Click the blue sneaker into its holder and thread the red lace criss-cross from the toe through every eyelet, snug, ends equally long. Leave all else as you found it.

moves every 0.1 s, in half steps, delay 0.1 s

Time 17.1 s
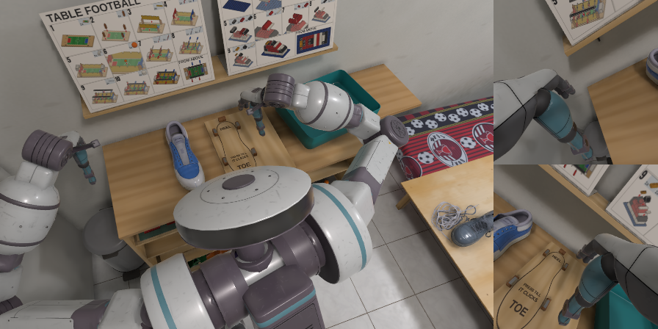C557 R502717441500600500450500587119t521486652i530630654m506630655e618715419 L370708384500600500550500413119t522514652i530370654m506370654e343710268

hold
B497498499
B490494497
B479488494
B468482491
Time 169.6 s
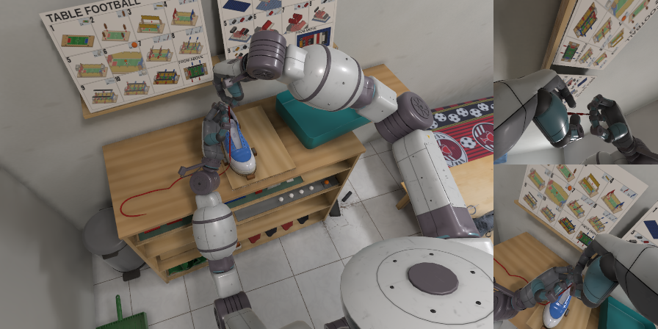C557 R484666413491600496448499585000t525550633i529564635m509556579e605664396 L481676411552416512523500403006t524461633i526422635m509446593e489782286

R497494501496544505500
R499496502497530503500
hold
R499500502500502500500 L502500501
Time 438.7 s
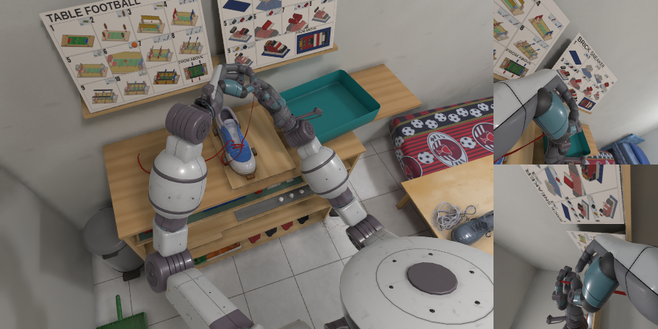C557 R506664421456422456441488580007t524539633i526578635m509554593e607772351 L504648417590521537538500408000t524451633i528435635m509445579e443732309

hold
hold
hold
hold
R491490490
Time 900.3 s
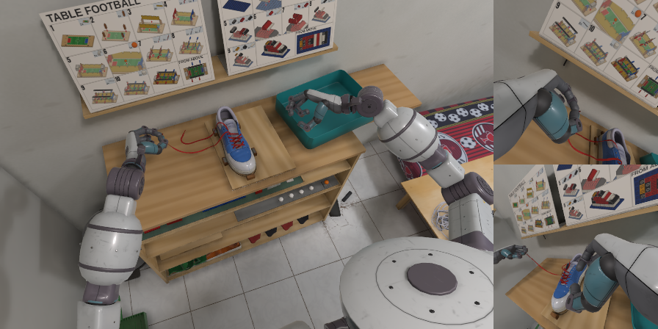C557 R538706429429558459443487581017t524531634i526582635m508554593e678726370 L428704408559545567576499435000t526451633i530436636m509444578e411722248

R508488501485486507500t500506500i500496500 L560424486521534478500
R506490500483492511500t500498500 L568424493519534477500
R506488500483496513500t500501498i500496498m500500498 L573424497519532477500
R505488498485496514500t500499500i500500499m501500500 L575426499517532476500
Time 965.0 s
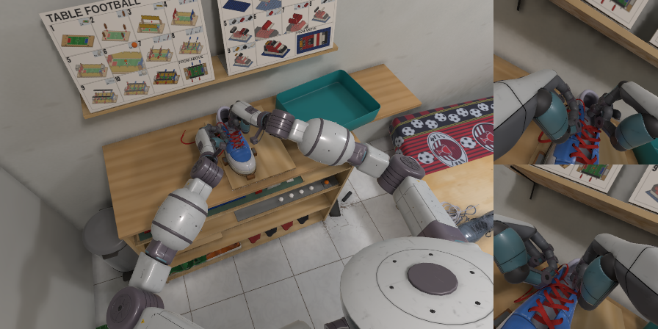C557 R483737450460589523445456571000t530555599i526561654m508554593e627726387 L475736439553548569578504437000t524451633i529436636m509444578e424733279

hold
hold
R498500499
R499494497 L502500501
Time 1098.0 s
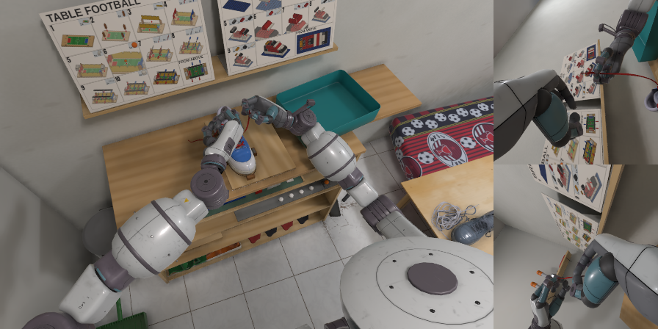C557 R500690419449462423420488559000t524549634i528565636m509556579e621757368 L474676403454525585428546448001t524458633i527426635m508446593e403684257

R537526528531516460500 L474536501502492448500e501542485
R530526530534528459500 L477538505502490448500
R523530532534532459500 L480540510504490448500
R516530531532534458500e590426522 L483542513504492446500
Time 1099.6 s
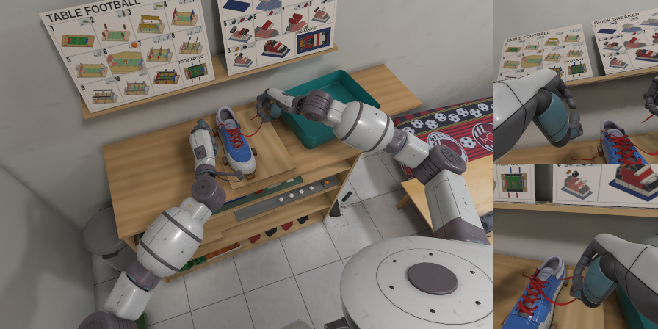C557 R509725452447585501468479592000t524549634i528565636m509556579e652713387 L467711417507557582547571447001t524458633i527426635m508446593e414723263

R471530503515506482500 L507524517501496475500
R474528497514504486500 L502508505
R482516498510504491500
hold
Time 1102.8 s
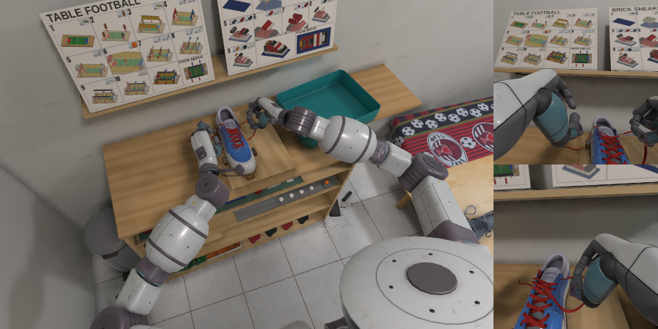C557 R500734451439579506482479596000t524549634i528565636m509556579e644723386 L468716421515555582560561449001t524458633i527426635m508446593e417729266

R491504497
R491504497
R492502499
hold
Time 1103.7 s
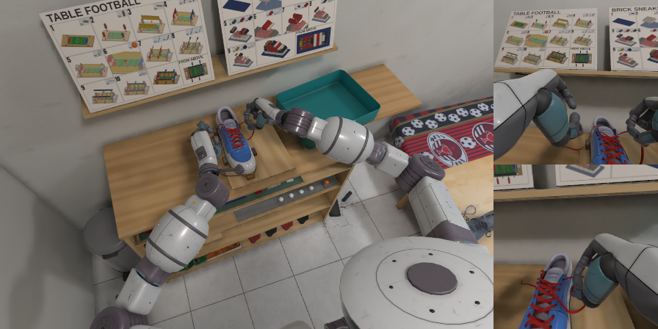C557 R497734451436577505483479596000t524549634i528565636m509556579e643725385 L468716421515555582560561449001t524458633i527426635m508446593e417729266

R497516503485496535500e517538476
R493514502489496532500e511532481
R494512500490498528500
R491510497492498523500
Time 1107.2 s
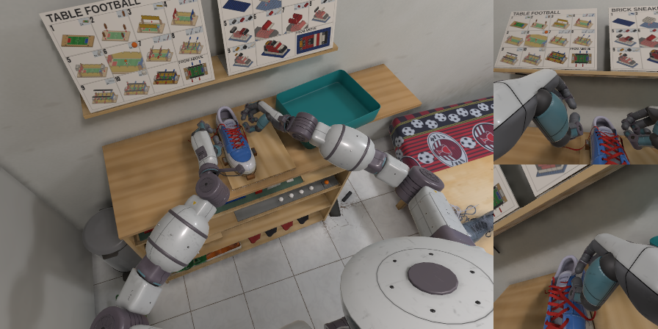C557 R493735450418556491482490598001t524543633i527574635m508555592e645734380 L468716421515555582560561449001t524458633i527426635m508446593e417729266

R493482502506490453500
R494482500505490451500
R491484501505490451500
R489484500505490451500
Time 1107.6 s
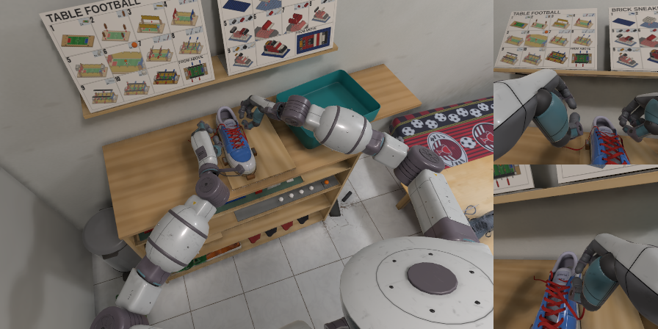C557 R493732450441580489473494596001t524543633i527574635m508554593e639717389 L468716421515555582560561449001t524458633i527426635m508446593e417729266

R489486500507490451500
R489486500506490453500
R489488502506490453500e430428517
R489488500505492455500
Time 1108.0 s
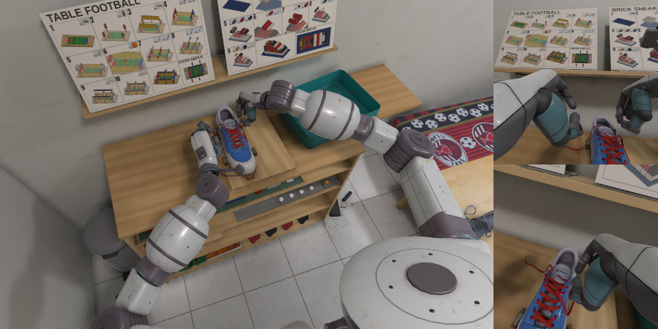C557 R492730450472595489465501593001t524543633i527574635m508554593e626703394 L468716421515555582560561449001t524458633i527426635m508446593e417729266

R494490500504494472500
hold
R502502501499500497500
hold
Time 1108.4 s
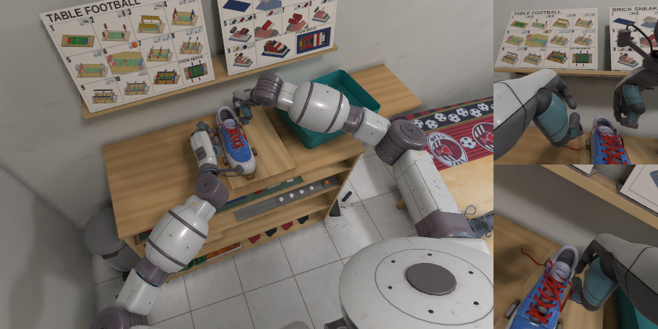C557 R492729451489599490462505592001t524543633i527574635m508554593e617694396 L468716421515555582561561449001t524458633i527426635m508446593e417729266

hold
hold
hold
R486502493507516492500
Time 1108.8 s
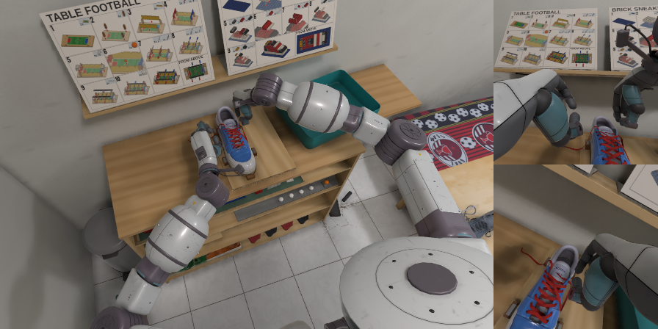C557 R492729450489599489462506592001t524543633i527574635m508554593e616694396 L468716421515555582560561449001t524458633i527426635m508446593e417729266

R469506487512532483500
R462508482515534482500
R469510487512528485500 L496500499
R483514494507516492500
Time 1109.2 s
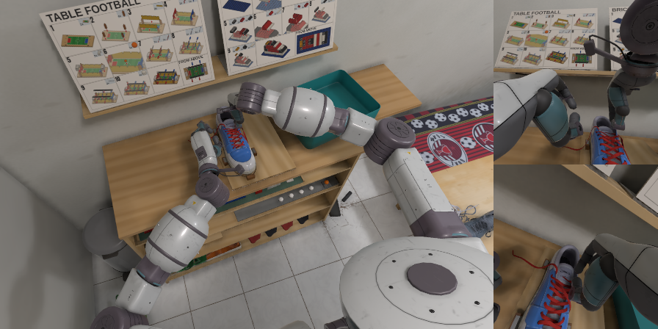C557 R486730448498600498480501598001t524543633i527574635m508554593e607691396 L468716420515555582561561449001t524458633i527426635m508446593e417729266

R491518497
R496522501
R492520499500500500500e492502499
R494512498
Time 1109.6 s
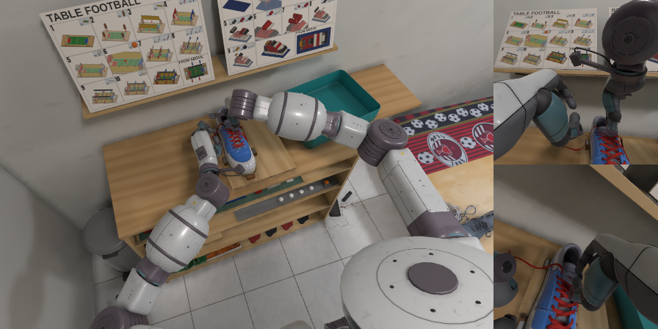C557 R485734448500600500485500599001t524543633i527574635m508554593e601692395 L468716421515555582560561448001t524458633i527426635m508446593e417729266

hold
hold
hold
hold
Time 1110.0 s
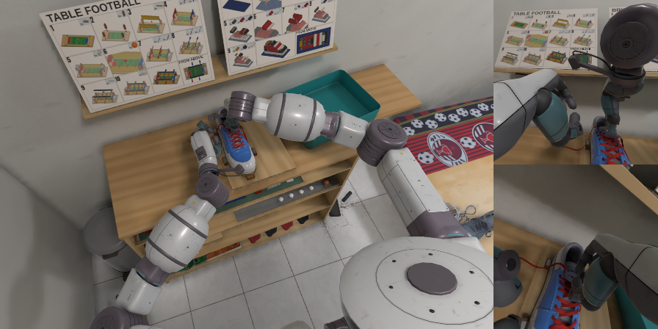C557 R484735448500600500485500599001t524543633i527574635m508554593e601692395 L468716421515555582560561449001t524458633i527426635m508446593e417729266

hold
R499508502
R499514502
R499514502
R499510502
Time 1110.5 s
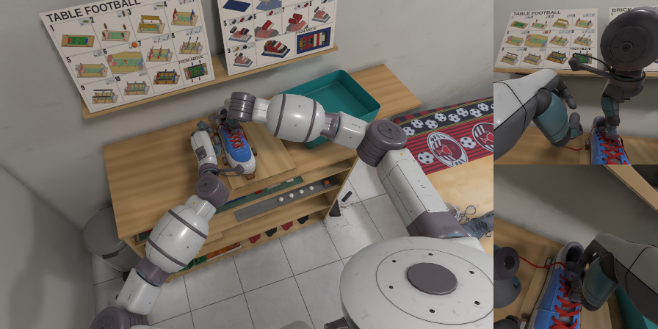C557 R484737448500600500485500599001t524543633i527574635m508554593e601693395 L468716421515555582560561449001t524458633i527426635m508446593e417729266

R500510500
R500510500
hold
hold
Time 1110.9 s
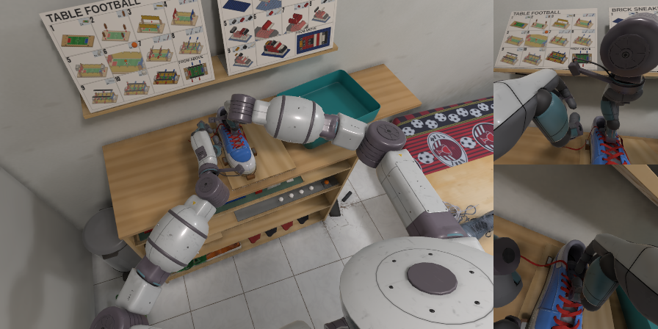C557 R484739448500600500485500599001t524543633i527574635m508554593e601694395 L468716421515555582560561449001t524458633i527426635m508446593e417729266

Rt500501500i500499500
Rt500505500i500495500
hold
Ri501495500
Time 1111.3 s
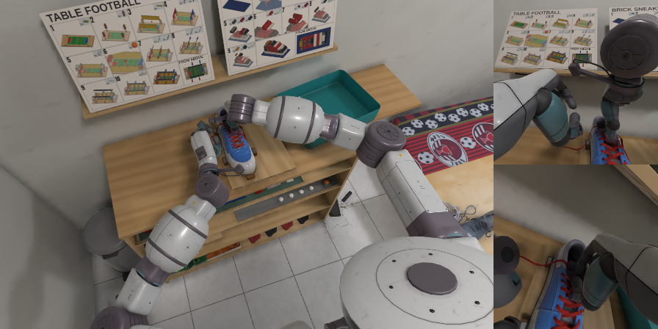C557 R484739448500600500485500599000t524544633i527573635m508554593e601694395 L468716421515555582560561449001t524458633i527426635m508446593e417729266

Rt500503500i501495500
Rt500503500i501495500
Rt500504500i500495500
Rt500504500i500495499
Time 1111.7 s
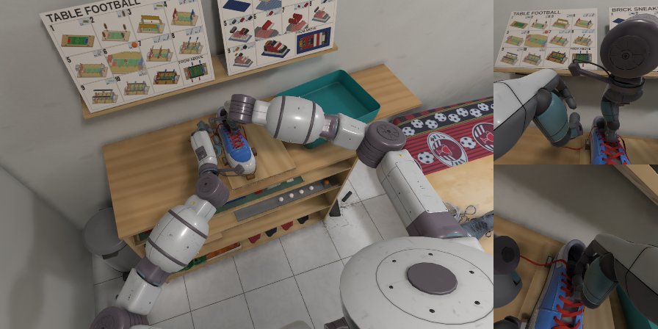C557 R484739448500600500485500599000t524548634i528567636m508554593e601694395 L468716421515555582560561449001t524458633i527426635m508446593e417729266

Rt500501499i500498499
Rt501503498i501496498m500500498
Rt500506496i501494496m500499496
hold
Rt500506497m500500496
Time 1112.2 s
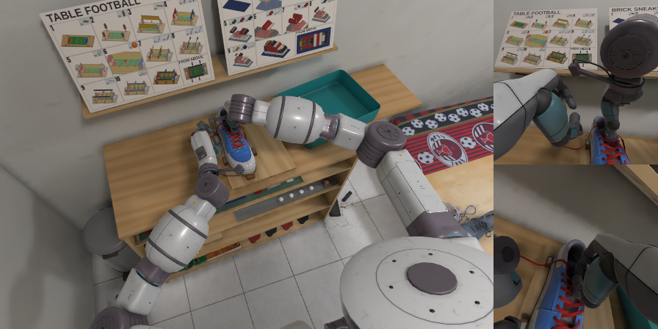C557 R484739448500600500485500599000t524549633i528565635m508554591e601694395 L468716421515555582560561449001t524458633i527426635m508446593e417729266

Rm500500496
Rm500500496
Rm500500496
Rm500500496
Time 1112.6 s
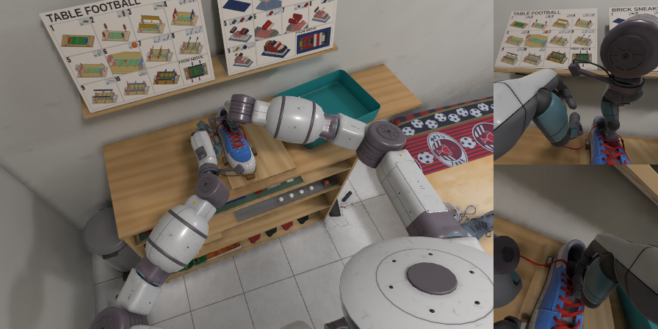C557 R484739448500600500485500599000t524549633i528564635m509554586e601694395 L468716421515555582560561449001t524458633i527426635m508446593e417729266

Rm500500496
Rt501506497i501494497m500500496
R498494499t501508496i501492496m500501497
R497488497
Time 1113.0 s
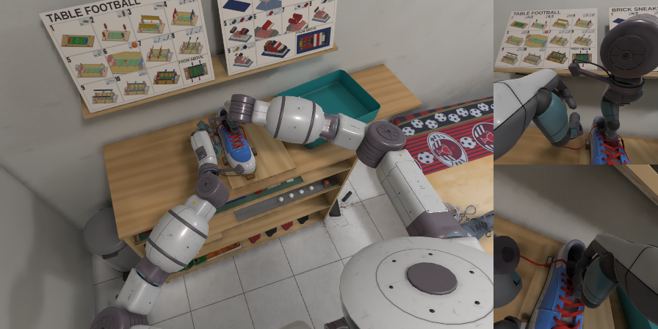C557 R484739448500600500485500599000t524549633i528564635m509554581e601694395 L468716421515555582560561449001t524458633i527426635m508446593e417729266

R495484496t501509496m500502498
R495484496
R494484498
R494484498
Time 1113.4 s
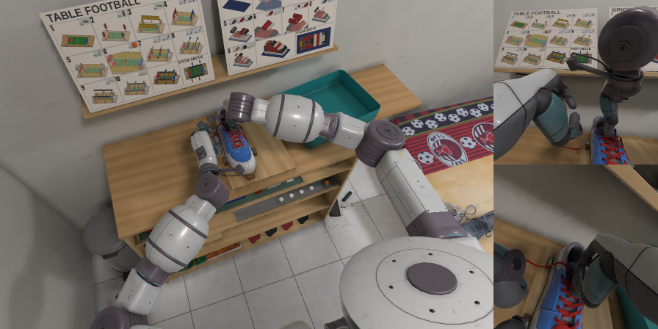C557 R483736447500600500485500599000t524549633i528564635m509556579e600693395 L468716421515555582560561449001t524458633i527426635m508446593e417729266

hold
hold
hold
hold
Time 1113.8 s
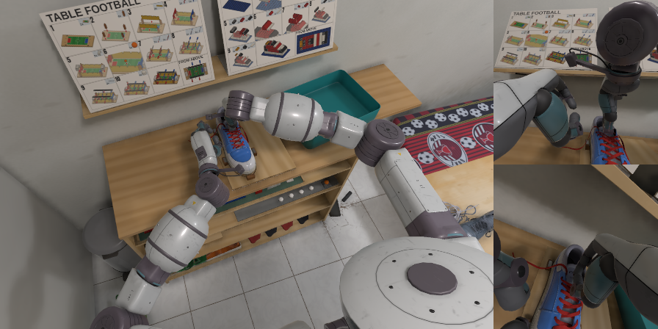C557 R482734447500600500485500599000t524549633i528564635m509556578e599692395 L468716421515555582560561449001t524458633i527426635m508446593e417729266

hold
R498490495496496518500
R495482490493492538500e562528505
R497476490491490548500e580538503
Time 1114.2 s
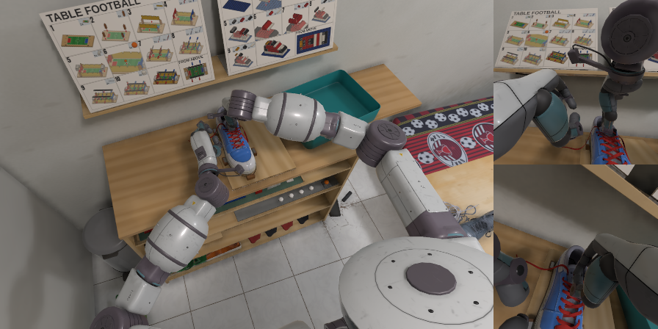C557 R481733446492600498483500599000t524549633i528564635m509556578e601693395 L468716420515555582561561449001t524458633i527426635m508446593e417729266

R500472489488488551500e579546499
R503468491486488552500e580550495
R509464493484486552500
R513460494483486553500
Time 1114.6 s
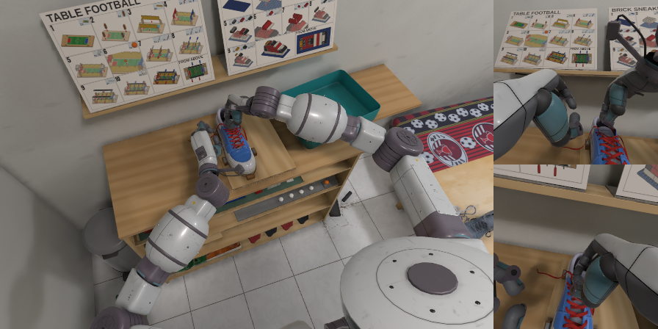C557 R480727444459590489475501597000t524549633i528564635m509556578e617701395 L468716421515555582560561448001t524458633i527426635m508446593e417729266

R515458493483486553500
R515460493483486553500
R513458494483486553500e553556477
R515456495489488555500e549556475
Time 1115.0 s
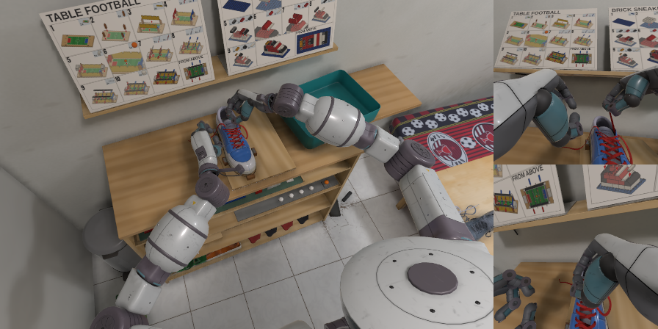C557 R481717441431568474465501594000t524549633i528564635m509556578e630713392 L468716421515555582560561448001t524458633i527426635m508446593e417729266

R517450493494490557500
R520448492497492556500
R520444492497492556500
R517444493499492557500
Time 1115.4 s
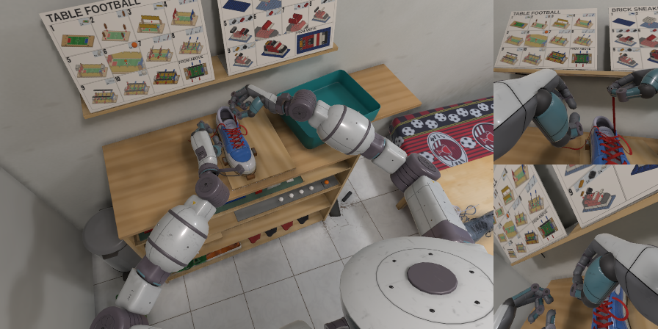C557 R484705439413537466460490591000t524549633i528564635m509556578e638724386 L468716421515555582560561448001t524458633i527426635m508446593e417729266

R515448495499494555500
R510452495495496543500
R505456493494498528500
R503456491493498519500e486516493
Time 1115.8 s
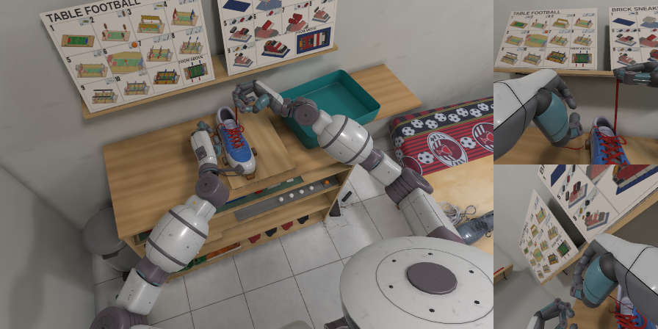C557 R486693438408507462462478590000t524549633i528564635m509556578e638737380 L468716421515555582560561448001t524458633i527426635m508446593e417729266

R501462490495496515500e487510495
R500478494e491508497
R499492497
hold
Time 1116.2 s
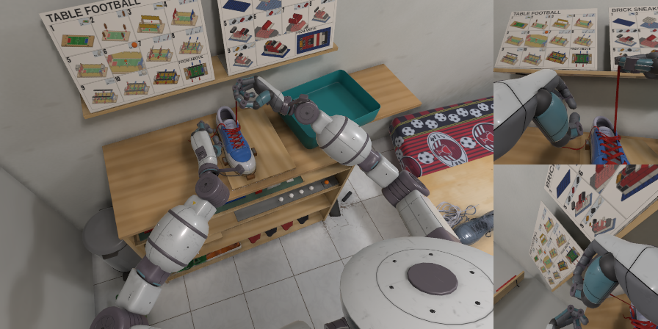C557 R486687436408499461462478590000t524549633i528564635m509556578e635739379 L468716421515555582560561448001t524458633i527426635m508446593e417729266

R500498500499500502500
hold
hold
hold
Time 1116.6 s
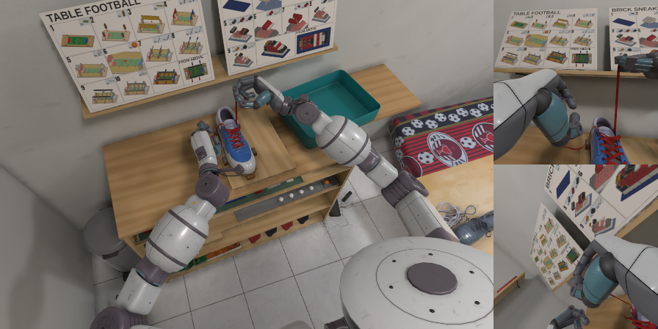C557 R486687436408498461462478590000t524549633i528564635m509556578e635740379 L468716421515555582560561449001t524458633i527426635m508446593e417729266

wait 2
R501494498
R499488496
R499484496499500502500
R501484496
R501486498
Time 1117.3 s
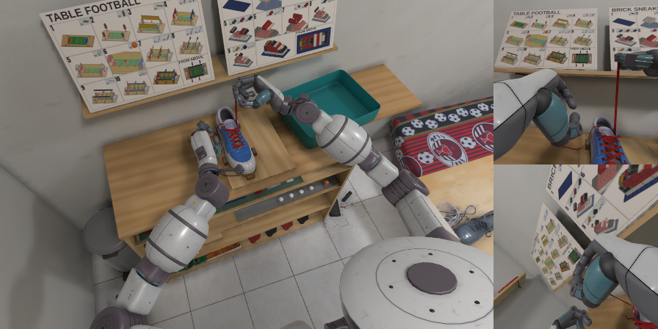C557 R486685436408497460462478590000t524549633i528564635m509556578e635739379 L468716421515555582560561449001t524458633i527426635m508446593e417729266

R501486498
R501492498
hold
hold
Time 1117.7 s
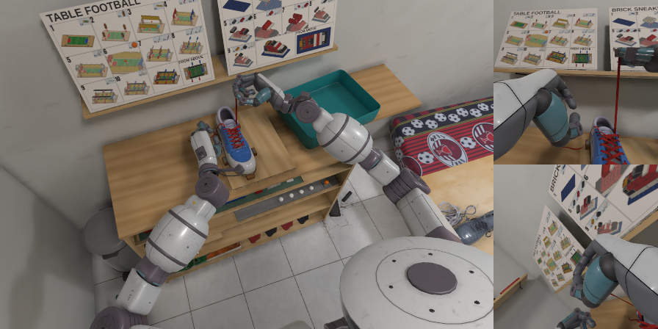C557 R486682435408497461462478590000t524549633i528564635m509556578e636737380 L468716421515555582560561449001t524458633i527426635m508446593e417729266

hold
R498496499499498502500
R499490497
R499490497499500504500
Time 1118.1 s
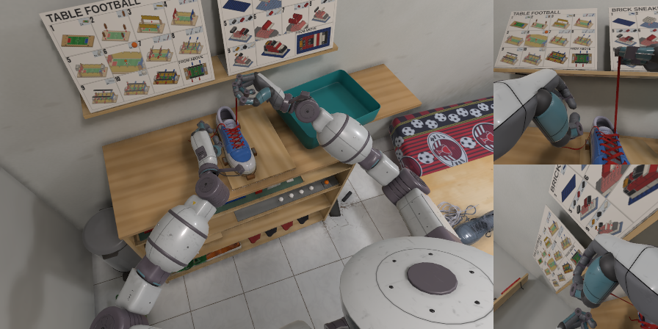C557 R486681435409496460462478590000t524549633i528564635m509556578e635738380 L468716421515555582560561449001t524458633i527426635m508446593e417729266

R501488496
hold
hold
hold
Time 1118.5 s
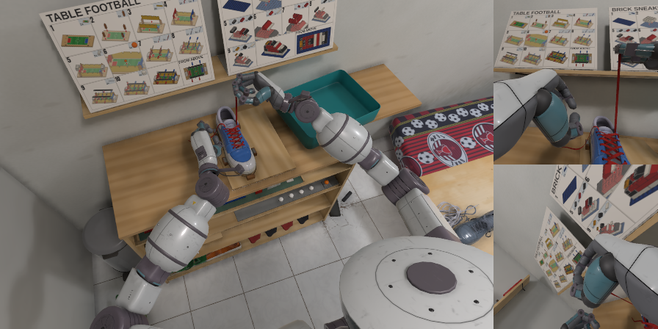C557 R486680435408494460462478590000t524550633i528564635m509556578e635738380 L468716421515555582560561448001t524458633i527426635m508446593e417729266

R500502500
R501510503501500498500
R501518504
R501520504501500496500
R499514504
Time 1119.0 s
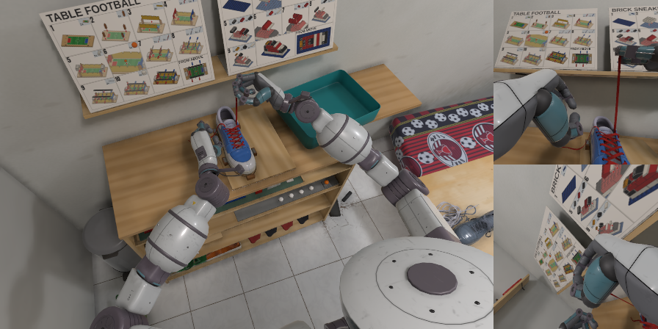C557 R487682435408495460462477590000t524550633i528564635m509556578e635739379 L468716420515555582560561449001t524458633i527426635m508446593e417729266

hold
hold
hold
hold
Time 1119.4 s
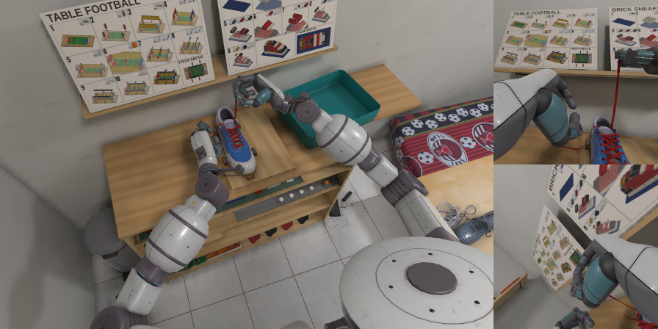C557 R486683436408496460462478590000t524550633i528564635m509556578e634739379 L468716421515555582560561449001t524458633i527426635m508446593e417729266

hold
hold
hold
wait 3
R526508511494508487500e552458514 L495498490497500501500t500501500i500499500
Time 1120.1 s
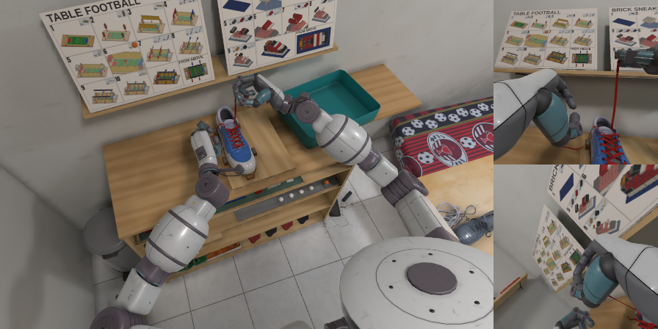C557 R486683435408496460462478590000t524550633i528564635m509556578e634739379 L468716421515555582560561449001t524458633i527426635m508446593e417729266

R554516521490516475500e584444515 L491496478496502501500t500505500i500495500
R575514529488520468500e585450507 L489492471493504502500t500508501i499492501
R570520529489520466500 L489494471491504501500t500511502i499490501
R564522534489522464500 L487494472491504501500t500511501i498490500
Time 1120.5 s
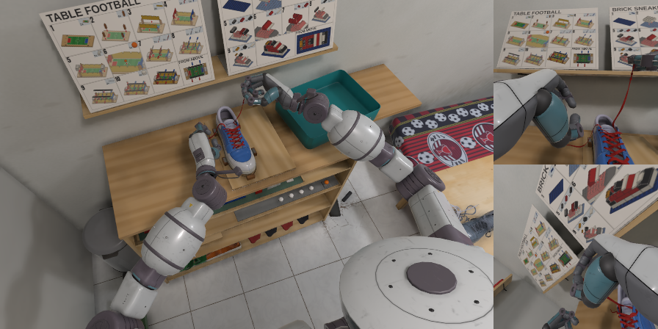C557 R495687439405507468468488594000t524550633i528564635m509556578e647732381 L467715417516557580559560446007t524462633i527421635m508446593e415726263

R559530536490524462500 L487496472493504502500t500511501i498489500
R556534535496526458500 L487496472493504502500t498511505i497489505
R551538535504528455500 L489496473492504499500t498511511i498491510
R545542535504528453500e514456514 L487494472491504501500t497511515i497490516
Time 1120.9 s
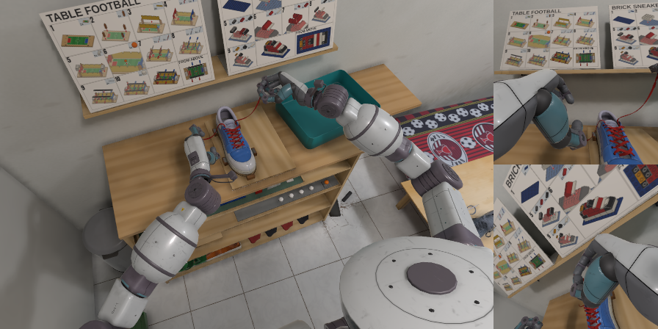C557 R508694447406531484483501599000t524550633i528564635m509556578e657725381 L464715411517562577557557441028t524475636i524408637m508446593e411721256

R540546538504528453500 L487494472491504501500t499509513i499491513
R533552537505528451500 L487494472491504501500t501509508
R526556535505530451500 L489496473493504502500t501511504i500490503e486466469
R518560534500530451500 L487496472494504500500t502512501i499488501
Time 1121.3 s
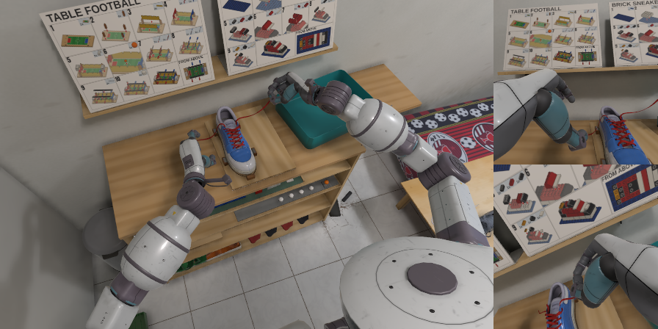C557 R518705456420560503504500600000t524550633i528564635m509556578e658717384 L462714405519566572555554436047t522488652i522395654m508446593e408715250

R509566535494530451500 L487496472492504499500t501512500i500487500
R497574533490528452500e422472529 L489496473491504501500t499512500i500491501
R489578532489528454500e409472529 L487496472491504501500t498512499i500489499
R482578532489528454500 L487494472491504501500t498510498i500490498
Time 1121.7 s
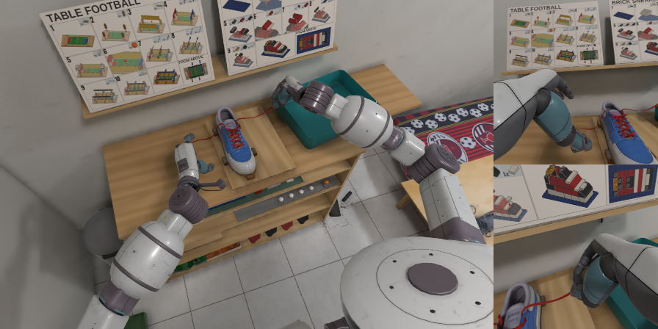C557 R522719464447583515525498597000t524550633i528564635m509556578e646712389 L460713399520570568553551432070t523503653i521380655m508446593e406708244

R477576530490528456500 L487494472493504502500
R472574526489522464500e397482516 L489494473493504502500
R468576525489518473500i502492495e407482509 L489496471492506499500
R465572526491516478500e405488504 L489494471492506499500
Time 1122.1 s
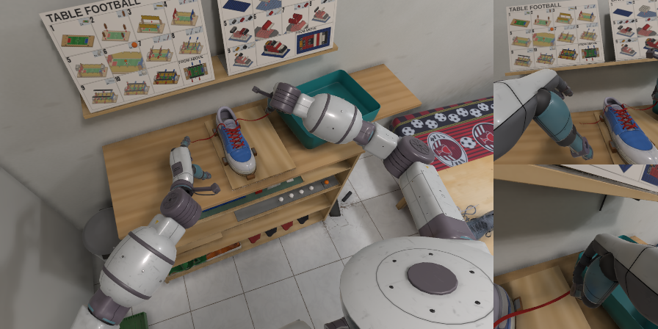C557 R520735470476596516542496591000t524550633i528564635m509556578e626709393 L457712392521574564551548428083t521513652i521372653m508446593e404703238

R462568523492516480500e401496498 L489494473493504502500
R461562520493514483500 L487496472493504502500
R464556517494510487500 L489496473491504501500
R469546514494506492500 L489494473491504501500
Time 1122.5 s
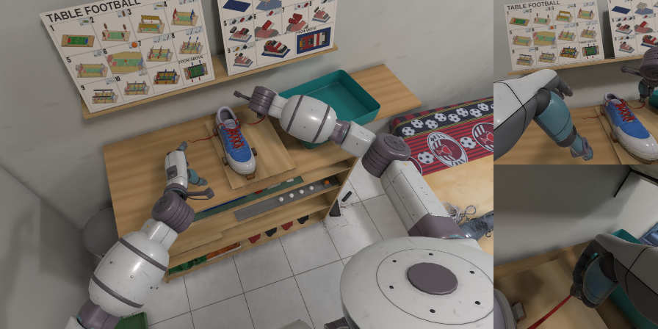C557 R514749476491599511552495585000t524550633i529564635m509556578e607707393 L455711386523577559548544424083t521513651i521373653m508446593e403697231

R474538512498504495500 L491494471493504502500
R476532513499504497500 L489494471494504500500
R477530511499502497500 L489496473492504499500
R483520507 L491498484
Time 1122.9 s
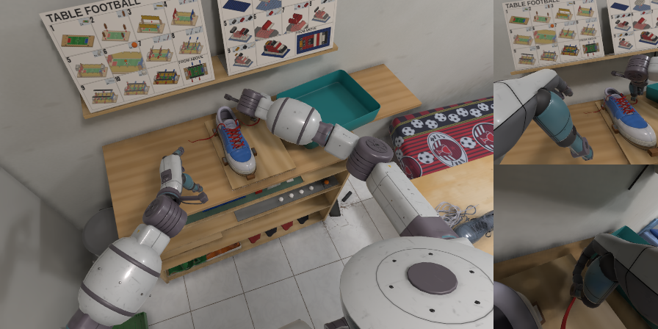C557 R509757479496600508555495583000t524550633i529564635m509556578e594708391 L453710380523581554545540420083t521513651i521373653m508446593e403693225

L496500494
hold
L502498501
hold
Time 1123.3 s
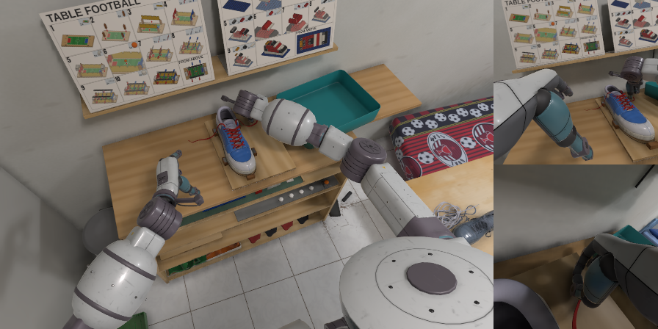C557 R507760479497600508555495583000t524550633i529564635m509556578e591708390 L451710378524582552544538419083t521513651i521373653m508446593e403691223

hold
hold
hold
hold
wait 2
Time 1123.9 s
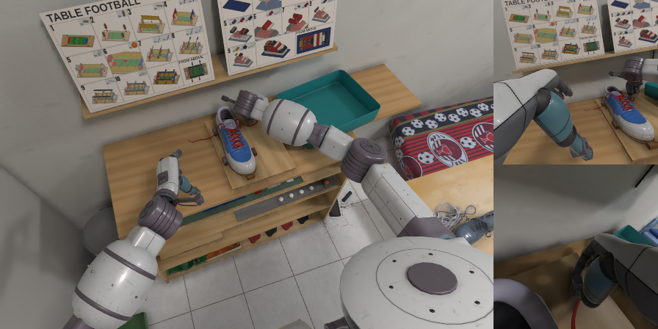C557 R507760479497600508555495583000t524550633i529564635m509556578e591708390 L452710378524582552544538419083t521513651i521373653m508446593e403691223

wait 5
Rt501508496i500493496m500499501
Rt501502498i500499498m500499505
Rt500495499i499507499m500501508
Rt500492500i498511500m500499511
Rt500492501i498510501m500500508
